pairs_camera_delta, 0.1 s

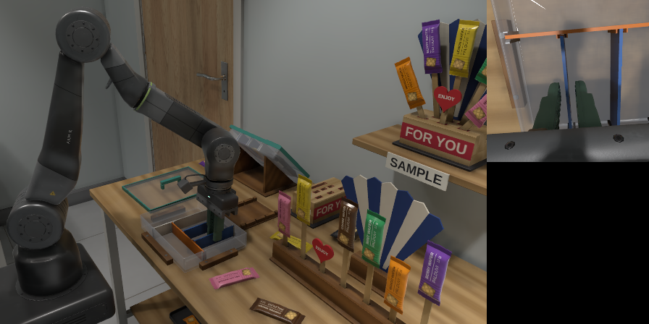R -71 176 1061, -9 93 36, -60 -34 73, 16. Base. Camera 628, 1 -91 -41

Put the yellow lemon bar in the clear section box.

position x=+0 y=-5 z=-2
